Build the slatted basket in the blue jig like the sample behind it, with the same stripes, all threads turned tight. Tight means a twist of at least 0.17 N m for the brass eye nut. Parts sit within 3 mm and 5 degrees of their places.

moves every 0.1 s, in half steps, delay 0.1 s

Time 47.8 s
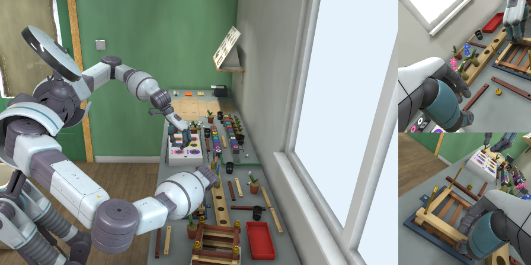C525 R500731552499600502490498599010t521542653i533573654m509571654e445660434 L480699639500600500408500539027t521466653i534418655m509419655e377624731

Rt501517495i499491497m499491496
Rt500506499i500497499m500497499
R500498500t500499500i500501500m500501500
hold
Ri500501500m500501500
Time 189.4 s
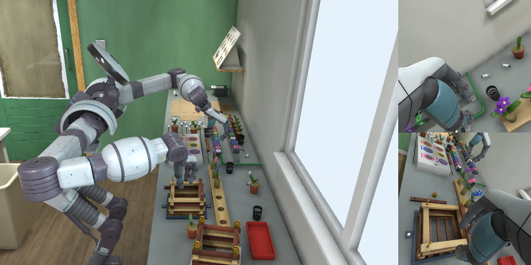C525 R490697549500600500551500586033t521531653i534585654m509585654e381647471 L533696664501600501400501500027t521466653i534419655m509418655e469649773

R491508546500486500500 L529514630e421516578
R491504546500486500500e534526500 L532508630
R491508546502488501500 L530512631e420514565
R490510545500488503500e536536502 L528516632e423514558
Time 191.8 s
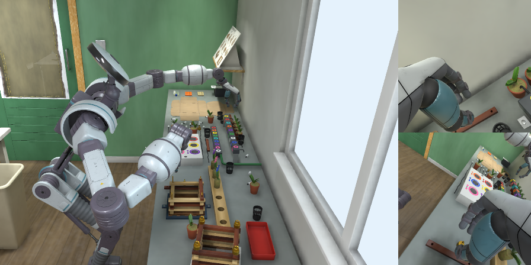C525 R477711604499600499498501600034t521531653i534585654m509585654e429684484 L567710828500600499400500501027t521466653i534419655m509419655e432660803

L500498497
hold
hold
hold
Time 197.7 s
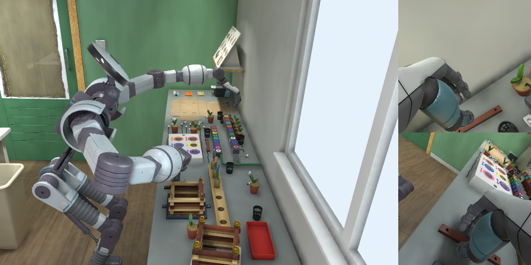C525 R477739604499600500497500600020t521537653i534579654m509576654e433648483 L567710830500600500400500501027t521466653i534419655m509419655e433660802

Rt500505500i500497500m500495500
Rt500506499i500497500m500495500
Rt500501500i500496501m500501500
Rt500501499
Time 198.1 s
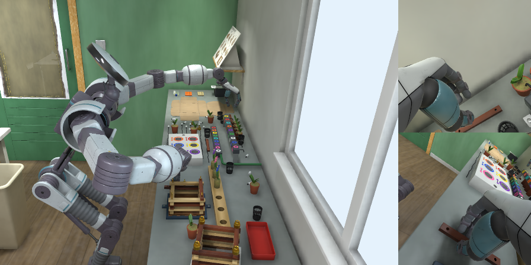C525 R477739604499600500497500600014t521539654i534575654m509572655e433648483 L567710830500600500400500501027t521466653i534419655m509419655e433660802

Ri500495500
R500500500t500507499i500497499m500496499
R500478500t501516496i499494497m499492497e489504492
R501448498t503524492i498491496m499489495
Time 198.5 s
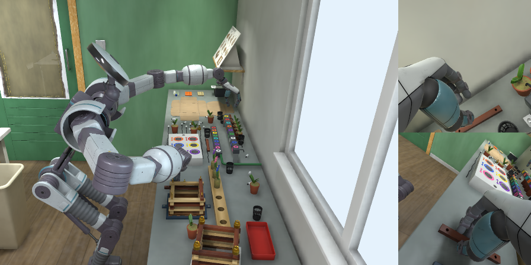C525 R477738605499600500497500600012t521540654i534573655m509573655e433648483 L567711830500600500400500501027t521466653i534419655m509419655e433660803

R502414494500494500500t503525491i498489496m499488495
R499396487500488500500
R499398477500474500500e481474496
R499412464499462502500t503523492
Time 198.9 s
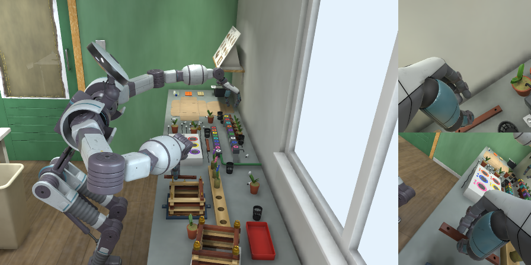C525 R477720602500600500490500600010t521542653i534573654m509573655e428646481 L567710830500600500400500501027t521466653i534419655m509419655e433659802

R499428457499454502500m499488494
R498442452499448502500
R498454449499446502500
R499464447498444503500e519482511
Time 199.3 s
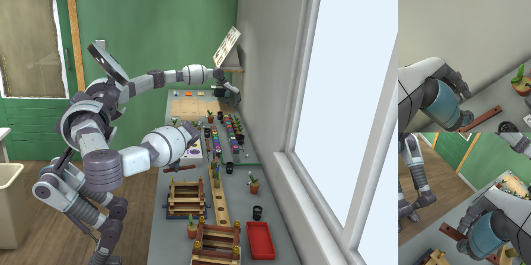C525 R476705593501600500457500590010t521542653i534573654m509572654e426644481 L567710830500600500400500501027t521466653i534419655m509419655e433660802

R499478447498442503500e522484511
R499486447499442502500e522492511
R500494446499442502500e522492511
R499498444496440502500e525490513
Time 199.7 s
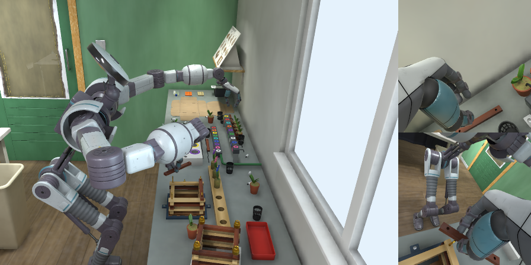C525 R476701582500600501424499565010t521542653i534573654m509572654e429642482 L567710830500600500400500501027t521466653i534419655m509419655e433660803

R497500446496440502500e522492511
R497500446497442500500e516494509
R499498447497442500500
R499498447497444500500
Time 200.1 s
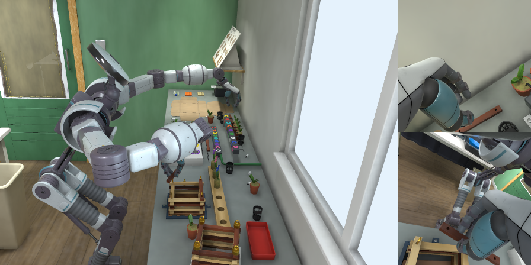C525 R476700570500600501404499527010t521542653i534573654m509572654e432641484 L567710830500600500400500501027t521466653i534419655m509419655e433660802

R499500457497452500500
R499500467497466500500
R500500483497482500500
hold
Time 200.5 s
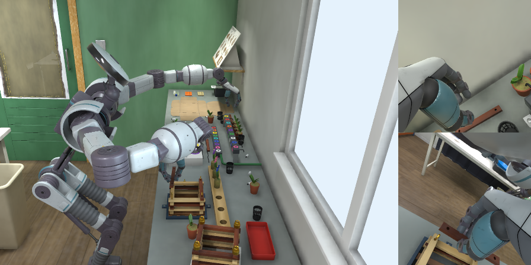C525 R476700561499600501400499497010t521542653i534573654m509572654e432642484 L567710830500600500400500501027t521466653i534419655m509419655e433660802

hold
R501512498500496503500
R501522496504492505500
R500528497e503500502
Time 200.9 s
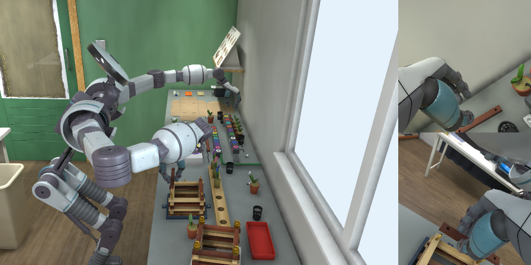C525 R476702561498600501400498494010t521542653i534573654m509572654e433642484 L567710830500600500400500501027t521466653i534419655m509419655e433660802

R500526500e503498502
R500524500e503508500
R500522500e501510498
R500516500e503502502
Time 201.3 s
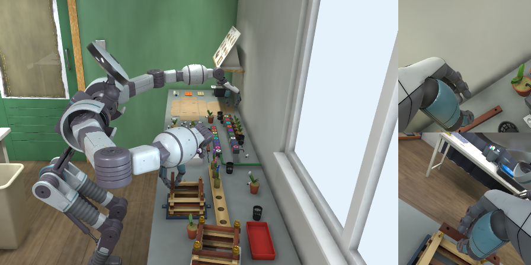C525 R476707561497600501400497492010t521542653i534573654m509572654e433643484 L567710830501600500400501501027t521466653i534419655m509419655e433659802

Re500500500
hold
hold
R498522499 L503548500500498500500
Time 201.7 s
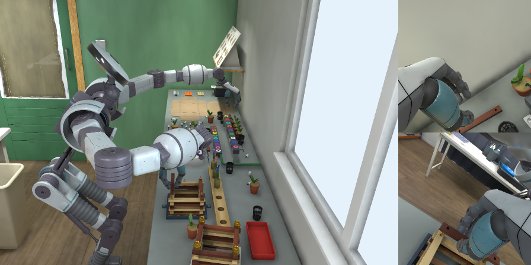C525 R476708561497600502400497492010t522542653i534573655m509572654e434643484 L567710830500600500400500501027t521466653i534419655m509419655e433660802

R498544499500498497500 L506598499
R500542500 L504626501499498502500
R502522501 L502616501
R499508502 L497580500
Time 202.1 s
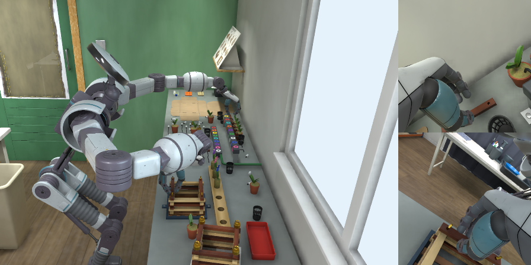C525 R476716561498600501400498492010t522542653i534573655m509572654e434646484 L568730830500600500400500500027t521466653i534419655m509419655e434666802

L498540499
L498512499
hold
L500502500
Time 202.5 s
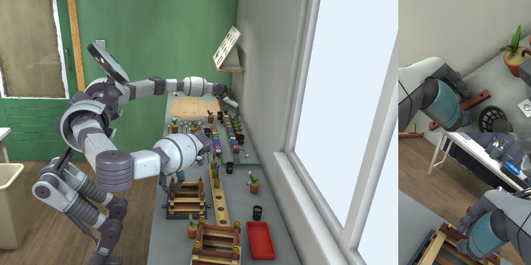C525 R475716561498600501400498492010t522542653i534573655m509572654e434646484 L568738830500600500400500500027t521466653i534419655m509419655e435671801

hold
Rt501517494i498491497m499491496 Lt500497500i500502500m500502500
Rt500506499i499497499m500497499 L502502501t500494500i500505500m500506500
Rt500499500i500501500m500501500
R502500501 Lt500494500i500505500m500506500
Ri500501500m500501500 Lt500494500i500505500m500506500
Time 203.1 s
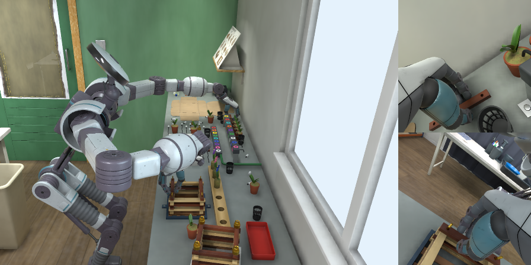C525 R475716561498600501400498492012t521540654i534573655m509573655e434646484 L568738830500600500400500500018t521462654i534423655m509423655e435671801

Rt500500499i500501500m500501500 Lt500494500i500505500m500506500
R500498500t500498500i500503500m500503500 Lt500499499i500503500m500500499
R500484500t500494500i500507500m500508500 Lt501489496i499504498m500504497
R501466498500502500500t500491500i500509500m500510500 Lt502480494i499507497m499508496
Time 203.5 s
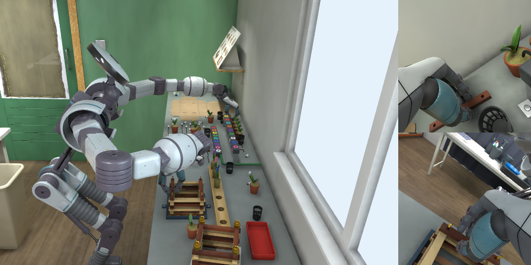C525 R475716561498600501400498492016t521539653i534576655m509575655e434646484 L568738830500600500400500500013t521460654i534427655m509427656e435671801

R504448495500508500500t500492500i500508500m500509500e485482494 Lt503474491i498510496m499512495
R505442489500514500500i500505500e480482493 Le502492501
R508456479500524500500e471492489 Li498511496
R512480469500534500500 L500496500
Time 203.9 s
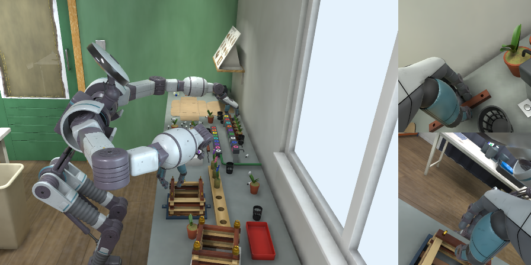C525 R476706560499600501400499497035t521530653i534585655m509586655e432643483 L568738830500600500400500500010t522457653i533427654m509427655e435670801

R513492465499540502500 L500470500t502477492
R515492466499540502500 L500434493
R512492467500538500500 L491402469500506500500e478458513
R510492465500538500500 L478386439500512500500
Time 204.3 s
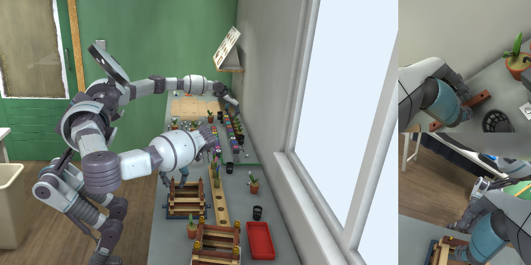C525 R479702553498600501403498524036t521530653i534586655m509586655e424645480 L568732829500600500400500500010t522457653i534427654m509427655e434668802

R510492465500538500500 L465400405500518500500
R511494468500538500500 L457434379500522500500
R514492468498538499500 L453464364499524502500e455486521
R514492468498538499500 L452480359499526502500e461488516
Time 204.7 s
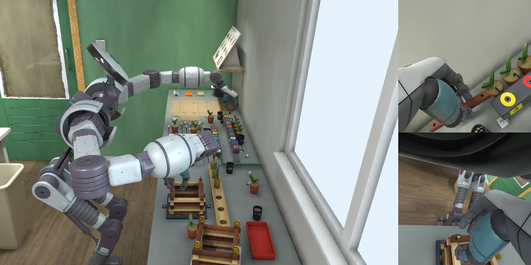C525 R481701546498600502414498551036t521530653i534586655m509586655e416648477 L562712811501600501401501511010t522457653i534427654m509427655e424661807

R514492468500538500500 L449486356499526502500e469494512
R514490468500538500500 L447484355497526500500e482496507
R512492467500538500500 L449486353496528502500e486498505
R512492467498538499500 L450486355498528503500e500498500
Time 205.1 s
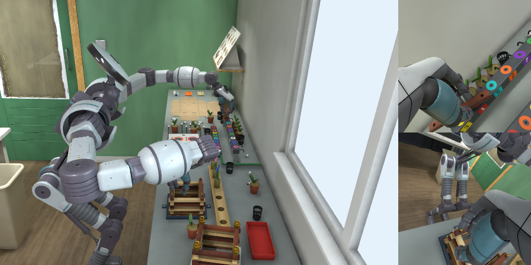C525 R484699539498600501432498573036t521530653i534586655m509586655e409650474 L552708780501600502404500529010t522457653i534427654m509427655e416659810

R512494467498540499500 L450488355498526503500e507498498
R514492468498540499500 L451484353497526500500e514496495
R512492467500538500500 L450488355497526500500e520496493
R512492467500538500500 L449488356499528502500e531498488
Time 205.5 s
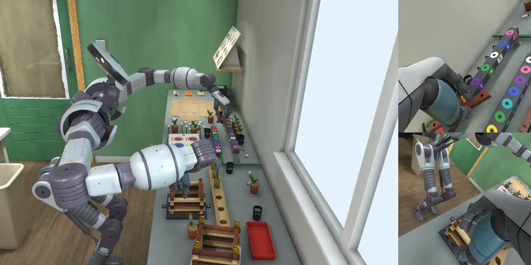C525 R487697532499600500456499590036t521530653i534586655m509586655e401654473 L542704749501600501412500547010t522457653i534427654m509427655e417658809

R514492468501538498500 L450484355499528502500e539494484
R512494467500538500500 L450486355499526502500e547492480
R512492467498538499500 L450488355498526503500e556496474
R512492467498538499500 L450488355498526503500e561494470
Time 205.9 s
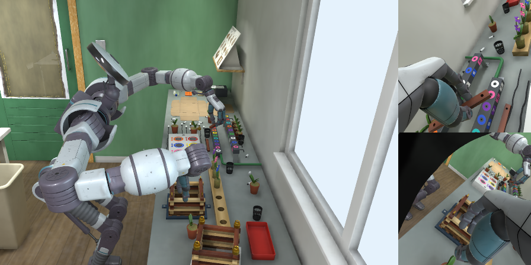C525 R490695525498600501483499599036t521530653i534586655m509586655e395657471 L532701719501600501423500564010t522457653i534427654m509427655e425657806

R514492468500538497500 L450486355499526502500e568492465
R512492467501538498500 L450484355497526500500e573492457
R512492467500538500500 L449488356499526502500e578492451
R512490467498538499500 L452484356499526502500e585488441
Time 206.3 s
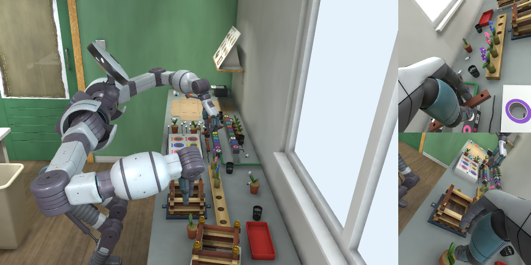C525 R493694518499600501512499599036t521530653i534586655m509586655e388660471 L521699687501600501436500577010t522457653i534427654m509427655e439655799

R512494467498538499500 L451486357497526500500e588490431
R512494467501540498500 L451486357497526500500e587490425
R514488468500538497500e471502499 L451482357498526499500e589484412
R511492468498538499500e473498500 L451488357500526500500e590486400
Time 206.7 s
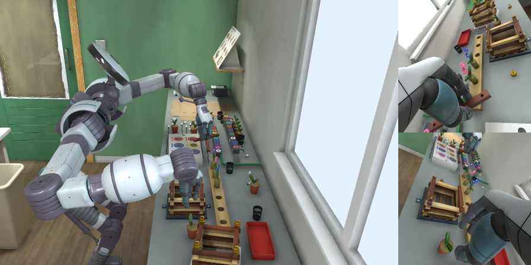C525 R496692511499600501540500592036t521530653i534586655m509586655e383663471 L511695656500600501452500588010t522457653i534427654m509427655e458653785

R511494468500538500500 L451496357499526502500e586490392
R514492468500538497500 L451504357497526500500e580498387
R514492468500538497500 L451512357497526500500e573500383
R511494468498538499500 L451518357498526499500
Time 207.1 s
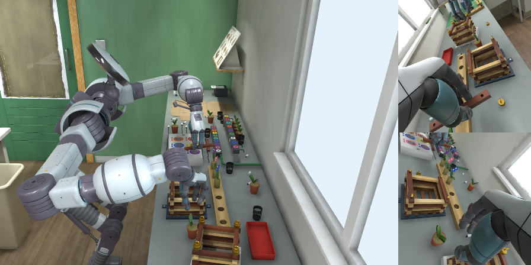C525 R499690504499600500564500577036t521530653i534586655m509586655e378663471 L501694625500600501470499595010t522457653i534427654m509427655e477650762

R511496468498538499500 L451520357498526499500
R511500468498538499500 L452522363497524500500e550510371
R510500473501532498500 L463516388497520500500e535506392
R506500482501522498500 L473510421498514499500
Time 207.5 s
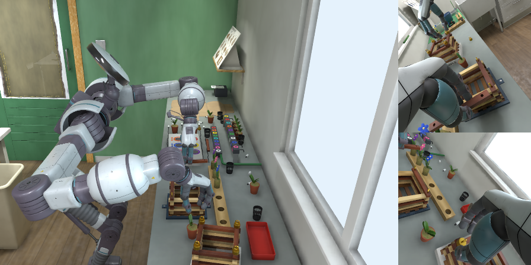C525 R502689497499600500583501555036t521530653i534586655m509586655e374664471 L491698595500600501489499599010t522457653i534427654m509427655e491651734

R503500492498510499500 L487506461498508499500
L495502489
hold
R499500502500500500500
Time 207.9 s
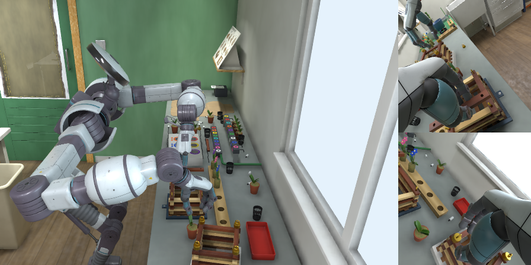C525 R503689495500600500588500547036t521530653i534586655m509586655e373665471 L487700584501600501496499600010t522457653i534427654m509427655e494652722

hold
hold
R501500498
R500500497
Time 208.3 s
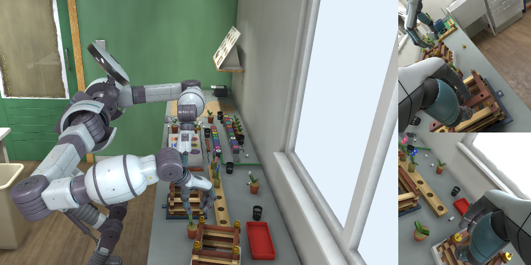C525 R502689495500600500588500547036t521530653i534586655m509586655e373665471 L487700584501600500496500600010t522457653i534427654m509427655e494652723

hold
hold
hold
L500522500500502500500
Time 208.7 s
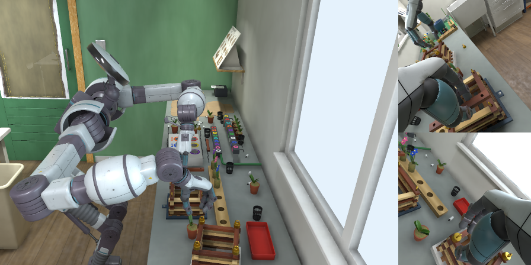C525 R502689495500600500588500547036t521530653i534586655m509586655e373665471 L487700584501600500496500600010t522457653i534427654m509427655e494652723

L501542498
L501544498
L500530500
L499516502
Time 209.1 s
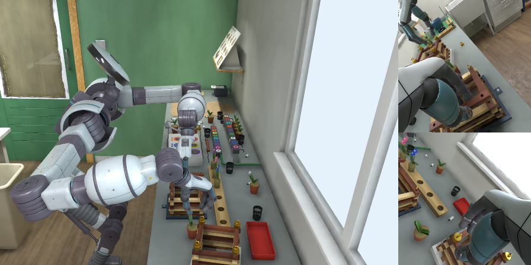C525 R502690495500600500588500547036t521530653i534586655m509586655e373665471 L488707584501600500497500600010t522457653i534427654m509427655e494657723

L500504500
hold
hold
L500508500499502502500t501477492i498512496
L500518500e499508504
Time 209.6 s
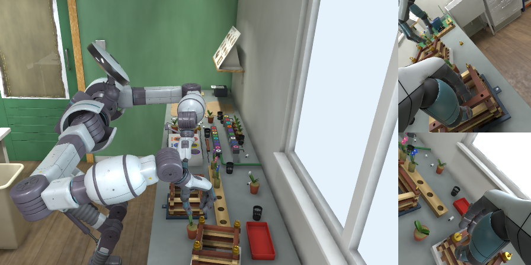C525 R502689495500600500588500547036t521530653i534586655m509586655e373665471 L488709584501600500497500600010t522457653i534427654m509427655e494658723

L502522501
L500518500
L500512500
hold
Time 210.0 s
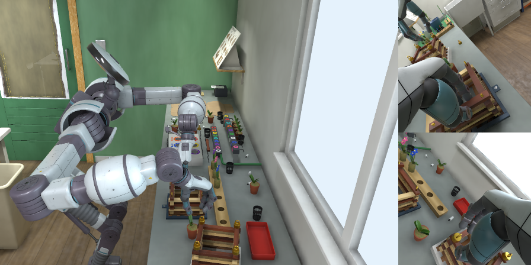C525 R502689495500600500588500547036t521530653i534586655m509586655e373665471 L488712584500600500498500600010t521458653i534427654m509427655e494660723

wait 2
Lt501488497i499506498m500506498
L500498500t501500500i500501500m500501500
Lt500501500i500499500m500499500
hold
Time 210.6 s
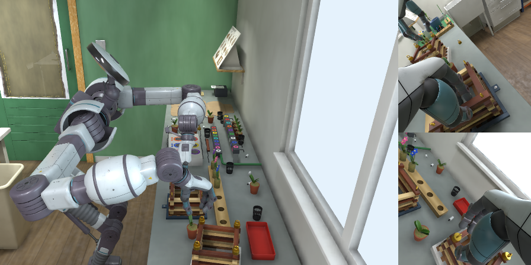C525 R502689495500600500588500547036t521530653i534586655m509586655e373665471 L488713584500600500498500600012t521459654i534427655m509427655e494660723

Lt500500499i500499500m500499500
L500496500i500499500m500499500
L500474500t500504500i500495500m500494500
L501452508t500508500i500492500m500491500
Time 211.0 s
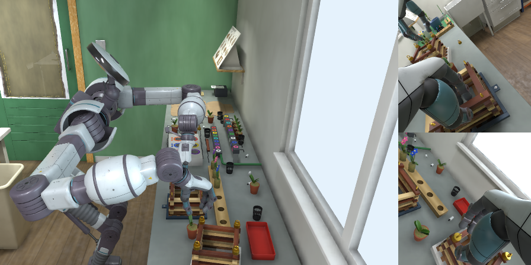C525 R502689495500600500588500547036t521530653i534586655m509586655e373665471 L488712584500600500498500600015t521460653i534425655m509425655e494660723

L510448544t500510500i500489500m500490500
L517458585t500510500i500489500m500490500e477482585
L523480614t500510500i500489500m500490500e466494611
L527498626500500500500t500511500i500489500m500489500e455504619
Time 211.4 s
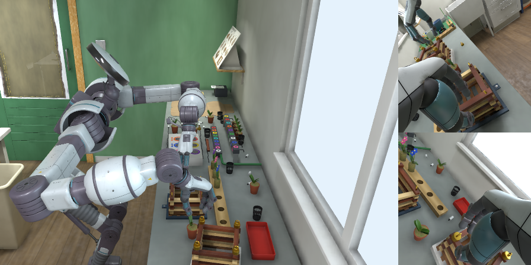C525 R502690494500600500588500547036t521530653i534586655m509586655e373665471 L489703593500600500498500600036t521470653i534413655m509414655e491656732

L527508629t500511500i500489500m500489500e447514620
L528508627t500511500i500489500m500489499e442516614
L528510627t500511500i500489500m500489499e436518612
L527508629t500512500i500489500m500489500e430516605
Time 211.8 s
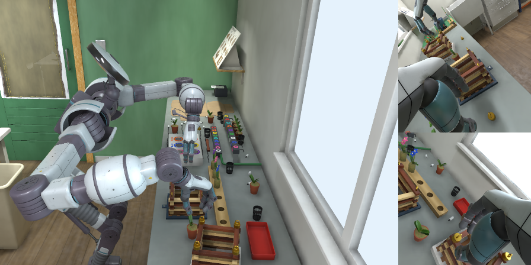C525 R502690495500600500588500547036t521530653i534586655m509586655e373665471 L495703620501600499497501600063t521483653i534399655m509400655e480658758

L527508629502498501500t500511500i500491500m500490500e426514597
L527508629m500494500e423512592
L527510629e421512584
L528510627e422508572
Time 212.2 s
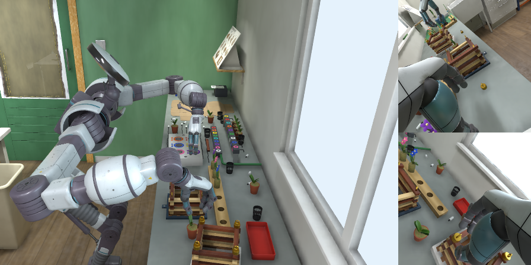C525 R502689495500600500588500547036t521530653i534586655m509586655e373665471 L500704647501600499497501600089t521496653i534387655m509387654e464662779

L528508627e422506567
L528508627503500500500e425504559
L527510629e427506553
L528508627e427502548
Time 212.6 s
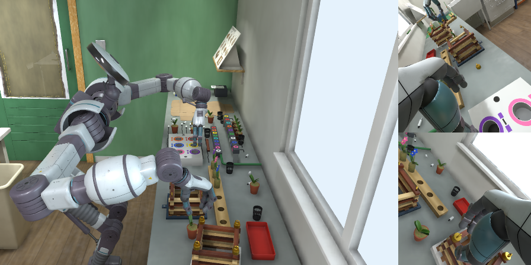C525 R502690495500600500588500547036t521530653i534586655m509586655e373665471 L505706675501600499497501600090t521498653i534387655m509387654e446663794

L530508628e433500540
L528508627e437502536
L528508627502498501500e444502529
L528508627e449498525
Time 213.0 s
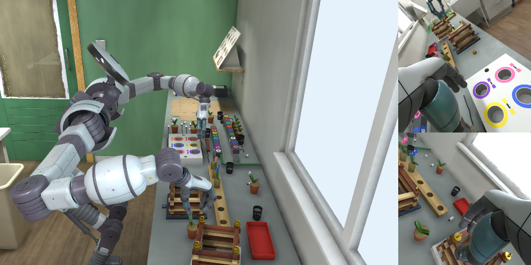C525 R502689495500600500588500547036t521530653i534586655m509586655e373665471 L510708702501600499497501600090t521498653i534387655m509387654e431664803

L527510629e455496521
L528508627e464496516
L528506627e472498512
L527508622e482500507
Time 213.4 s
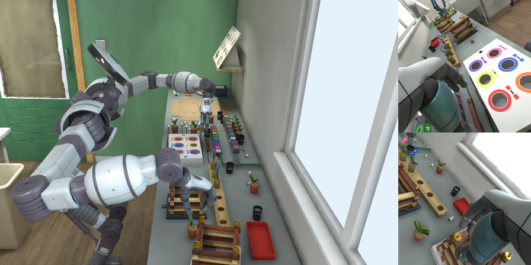C525 R502689495500600500588500547036t521530653i534586655m509586655e373665471 L516709730500600499496501600090t521498653i534387655m509387654e421664808

L523508601e486502505
L517506572e493498502
L510504537
hold
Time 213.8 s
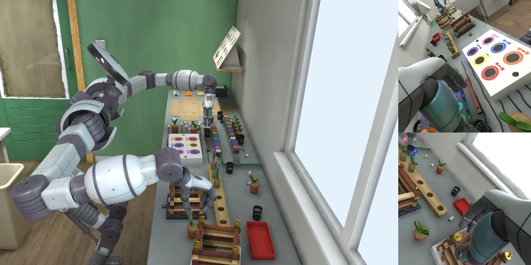C525 R502689495500600500588500547036t521530653i534586655m509586655e373665471 L520710751500600499496501600090t521498653i534387655m509387654e417664809

hold
hold
L500544500503500500500
L502588501
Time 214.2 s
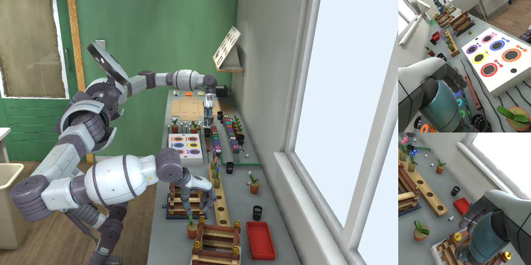C525 R502690494500600500588500547036t521530653i534586655m509586655e373665471 L520711753500600500496500600090t521498653i534387655m509387654e418664809

L502612501
L502602501
L498572499e501512498
L498538499
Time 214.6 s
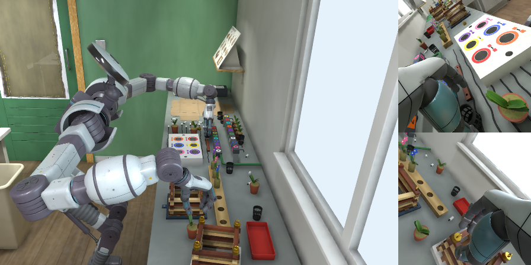C525 R502689495500600500588500547036t521530653i534586655m509586655e373665471 L520731753500600501496499600090t521498653i534387655m509387654e418669809

L500512500
hold
hold
hold
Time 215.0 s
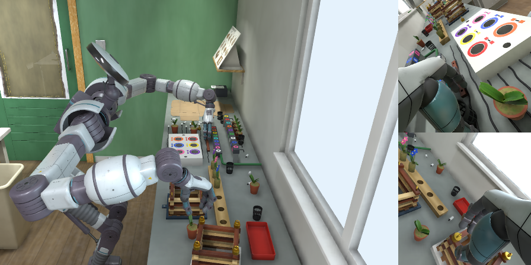C525 R502689494500600500588500547036t521530653i534586655m509586655e373665471 L520736753501600500496500600090t521498653i534387655m509387654e418670808

L495504504
L490504507
L483502517m500500501
L473502527
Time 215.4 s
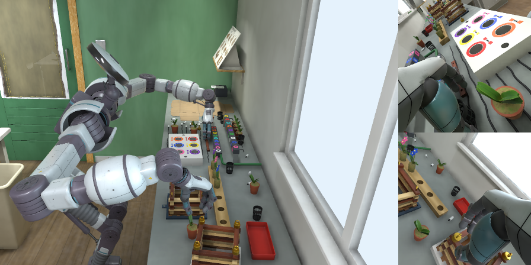C525 R502690494500600500588500547036t521530653i534586655m509586655e373665471 L519736754501600500496500600091t521498653i534387655m509386654e417670809

L468504531
L468504531
L474504526m501502501
L479504522
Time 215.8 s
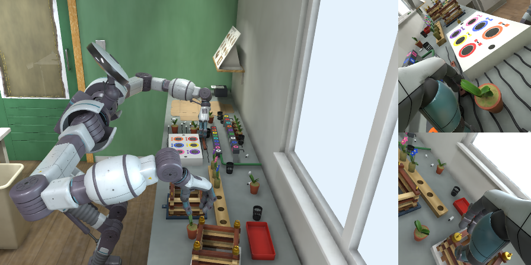C525 R502689495500600500588500547036t521530653i534586655m509586655e373665471 L513736760501600500496500600091t521498653i534387655m509385655e410668811

L485504514m501503500
L491504509
Lm500503500
hold
